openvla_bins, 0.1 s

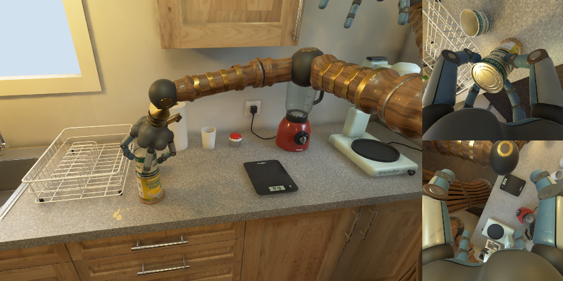R 434 -372 697, -25 95 19, 18 -15 97, 195, tips 0 -110 179, 109 0 179, 0 109 179, -109 0 179. L -227 60 850, -35 66 66, 93 17 32, 75, tips 0 47 178, 48 0 178, 0 -48 178, -46 0 178. Camera 639, 0 -87 -48

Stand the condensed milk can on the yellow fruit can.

128 128 128 128 128 128 255 128 128 128 128 128 128 128 128 128 128 128 128 129 126 127 128 128 128 100 128 129 128 128 128 128 128 128 128 127 128 128
